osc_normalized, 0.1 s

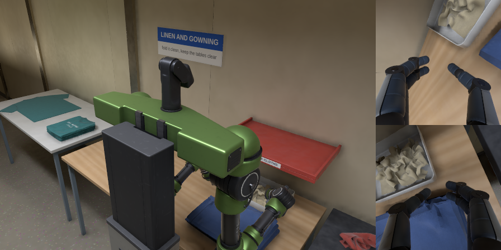R 568 -201 141, 54 0 -84, -25 -95 -16, 28, tips 0 -23 146, 12 22 147, -12 22 146. L 586 174 142, 80 1 -59, -55 -36 -75, 35, tips 0 27 146, 12 -25 147, -12 -25 147. Base. Camera -557 -583 1107, 68 59 -43, 66 -75 1

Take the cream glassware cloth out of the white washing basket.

[0.024, 0.024, -0.007, -0.013, -0.015, 0.022, 0.54, 0.000, 0.000, 0.000, 0.000, 0.000, 0.000, 0.000, 0.000, 0.000, 0.013, -0.035, -0.004, -0.078, 0.018, 0.066, 0.43, 0.000, 0.000, 0.000, 0.000, 0.000, 0.000, 0.000, 0.000, 0.000, 0.000, 0.000, 0.000]
